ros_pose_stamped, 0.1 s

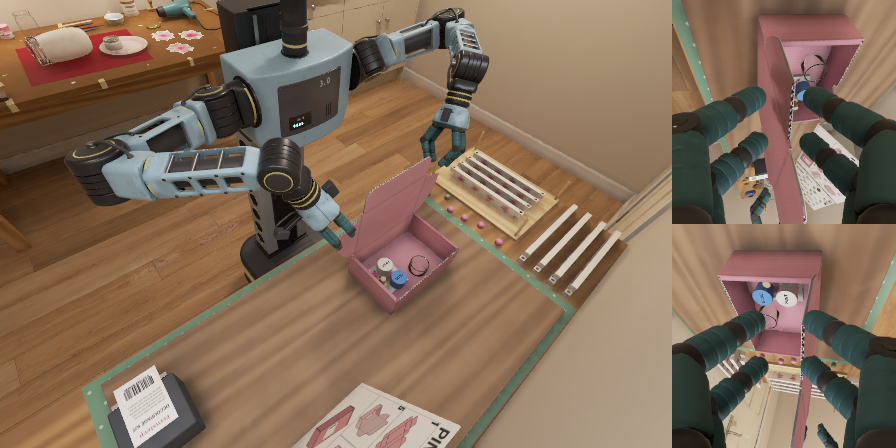R 446 -184 241, 24 42 -87, -97 11 -21, 24, tips 19 -20 131, 19 20 131, -19 20 131, -19 -20 131. L 423 178 246, 25 -44 -86, 97 11 22, 23, tips 19 20 131, 19 -20 131, -19 -20 131, -19 20 131. Base. Camera 741 -487 782, -45 45 -77, 65 76 6
right_pose: {position: {x: 0.4457, y: -0.1837, z: 0.2407}, orientation: {x: -0.661, y: 0.707, z: 0.075, w: 0.239}}
right_gripper: {position: 0.0240}
right_thumb: {thumb_x: 0.0187, thumb_y: -0.0197, thumb_z: 0.1312}
right_index: {index_x: 0.0186, index_y: 0.0205, index_z: 0.1312}
right_middle: {middle_x: -0.0186, middle_y: 0.0202, middle_z: 0.1310}
right_ring: {ring_x: -0.0186, ring_y: -0.0196, ring_z: 0.1310}
left_pose: {position: {x: 0.4225, y: 0.1784, z: 0.2462}, orientation: {x: 0.662, y: 0.702, z: -0.078, w: 0.251}}
left_gripper: {position: 0.0233}
left_thumb: {thumb_x: 0.0186, thumb_y: 0.0200, thumb_z: 0.1311}
left_index: {index_x: 0.0186, index_y: -0.0195, index_z: 0.1310}
left_middle: {middle_x: -0.0186, middle_y: -0.0196, middle_z: 0.1311}
left_ring: {ring_x: -0.0186, ring_y: 0.0196, ring_z: 0.1309}
base: {forward: 0.0000, left: 0.0000, turn_left: 0.000}

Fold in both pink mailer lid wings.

right_pose: {position: {x: 0.4234, y: -0.1685, z: 0.2401}, orientation: {x: -0.657, y: 0.706, z: 0.078, w: 0.251}}
right_gripper: {position: 0.0239}
right_thumb: {thumb_x: 0.0187, thumb_y: -0.0204, thumb_z: 0.1311}
right_index: {index_x: 0.0186, index_y: 0.0198, index_z: 0.1316}
right_middle: {middle_x: -0.0186, middle_y: 0.0194, middle_z: 0.1309}
right_ring: {ring_x: -0.0186, ring_y: -0.0197, ring_z: 0.1310}
left_pose: {position: {x: 0.4245, y: 0.1761, z: 0.2398}, orientation: {x: 0.664, y: 0.699, z: -0.079, w: 0.251}}
left_gripper: {position: 0.0235}
left_thumb: {thumb_x: 0.0186, thumb_y: 0.0202, thumb_z: 0.1311}
left_index: {index_x: 0.0186, index_y: -0.0196, index_z: 0.1312}
left_middle: {middle_x: -0.0186, middle_y: -0.0199, middle_z: 0.1312}
left_ring: {ring_x: -0.0186, ring_y: 0.0200, ring_z: 0.1310}
base: {forward: 0.0000, left: -0.0001, turn_left: 0.000}
